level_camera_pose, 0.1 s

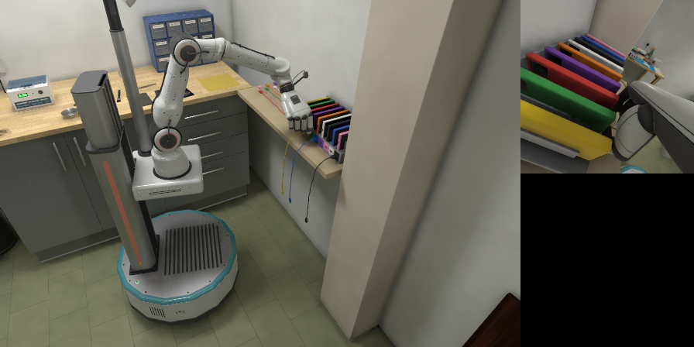R 187 802 1324, 15 99 4, 38 -2 -92, 1, tips 23 50 156, 26 81 157, 9 64 89, -15 61 79, -31 59 72. Base. Camera 1728, -1 61 79, 100 1 0
R547701581515599504538498408001t500500500i500500500m500500500r500500500l500500500 B500500500

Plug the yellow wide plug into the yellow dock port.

R547701581515599504538498408000t504518490i503484490r499501500l501500500
